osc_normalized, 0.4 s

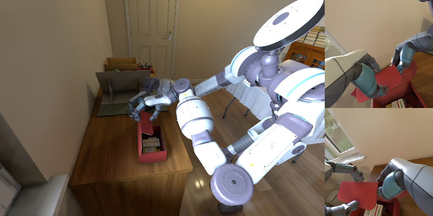R 774 -63 174, -11 81 -58, 99 9 -6, 0, tips 22 45 153, 29 63 154, 6 66 154. L 732 -8 215, 36 4 -93, -93 -9 -36, 53, tips 26 -23 153, 30 -95 155, 6 -97 155. Base. Camera 752 654 726, -13 -82 -56, -99 13 4

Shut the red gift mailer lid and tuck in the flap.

[0.000, 0.000, 0.000, 0.000, 0.000, 0.000, 0.97, -0.025, -0.070, 0.015, 0.000, 0.026, 0.001, -0.002, 0.029, 0.006, -0.095, 0.111, 0.350, -0.012, 0.261, -0.136, 0.19, -0.034, 0.025, 0.001, 0.000, 0.000, 0.000, 0.000, 0.000, 0.000, 0.000, 0.000, 0.000]
